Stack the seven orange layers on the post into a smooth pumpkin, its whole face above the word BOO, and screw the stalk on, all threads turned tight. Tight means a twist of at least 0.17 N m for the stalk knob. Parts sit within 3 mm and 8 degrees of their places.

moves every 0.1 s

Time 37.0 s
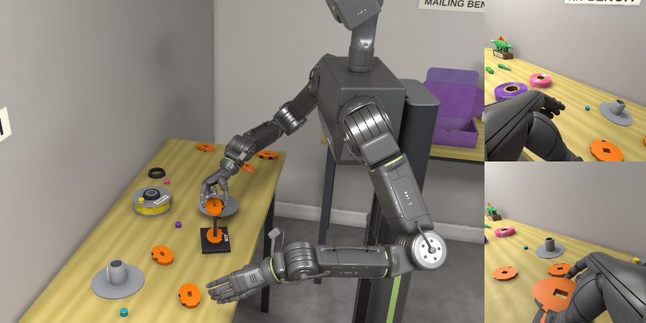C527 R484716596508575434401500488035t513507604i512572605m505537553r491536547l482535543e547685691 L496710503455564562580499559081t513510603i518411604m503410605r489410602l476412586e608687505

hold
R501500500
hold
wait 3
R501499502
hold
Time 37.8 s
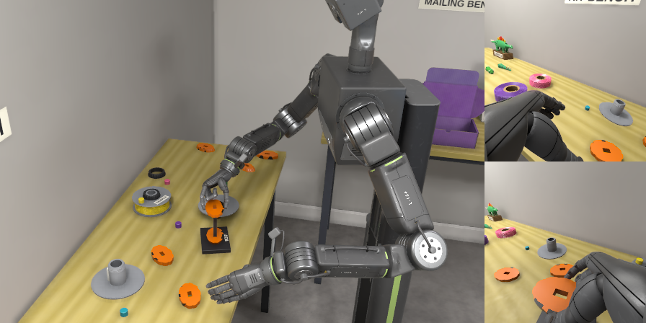C527 R484716595508574434401500488035t513507604i512572605m505537553r491536547l482535543e547686689 L496710503455564562580499559081t513510603i518411604m503410605r489410602l476412586e608687505

hold
hold
hold
R502506500500499500500
R501511500500498500500
R501516499
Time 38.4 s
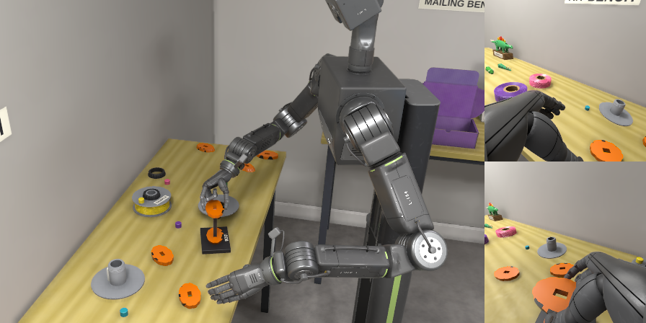C527 R484717595509574434401500488035t513507604i512572605m505537553r491536547l482535543e547686690 L496710503455564562580499559081t513510603i518411604m503410605r489410602l476412586e608687505

R501516500
R502517500
R502519500
R501525500
R501532500
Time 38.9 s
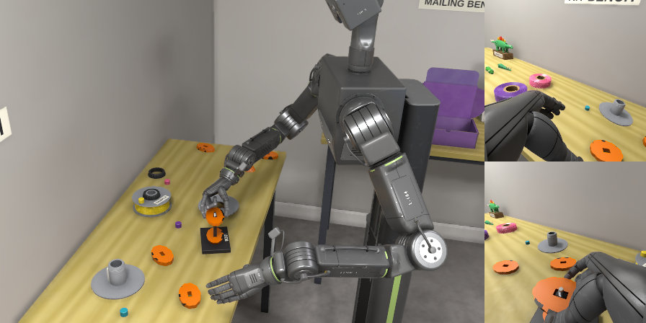C527 R484725595509574434401501487035t512507604i512572605m505537553r491536547l482535543e548687688 L496710503455564562580499559081t513510603i518411604m503410605r489410602l476412586e608687505

R501537501
R501538501
R501531501
R501523501
hold
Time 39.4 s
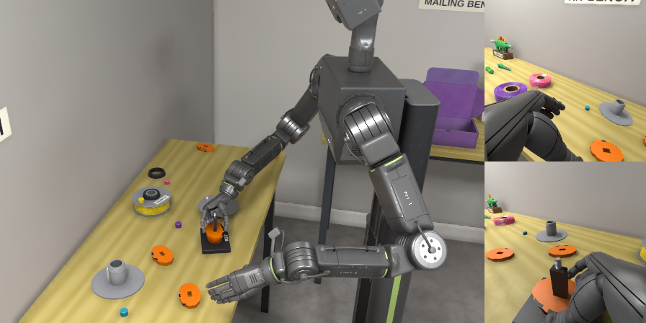C527 R484738595509574434401500486035t512507604i512572605m505537553r491536547l482535543e549690685 L496710503455564562580499559081t513510603i518411604m503410605r489410602l476412586e608687505

R501506500
hold
Rt499511499i501490500r500501500
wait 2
Lm500501500
Li499500500m500513500r500507501l500501501
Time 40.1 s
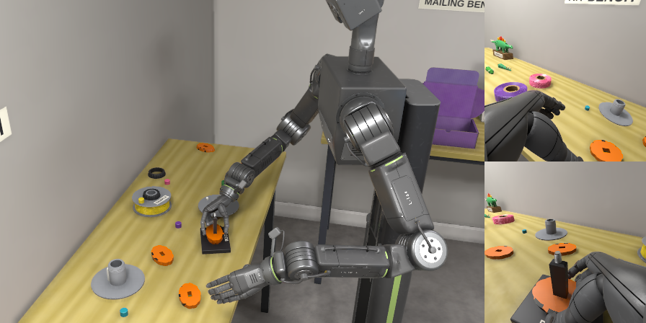C527 R484739595509575434401500487035t512507604i513572605m505537553r491536547l482535543e550690684 L496710503455564562580499559081t513510603i518411604m503411605r489410602l476412586e608687505

Li497500500m500540488r500532497l501517506
Li496500500m501547471r501553476l505544499
Li496500500m502537460r502547460l506553476
Lm502516468r501525458l504537460
Lr501505475l501513466
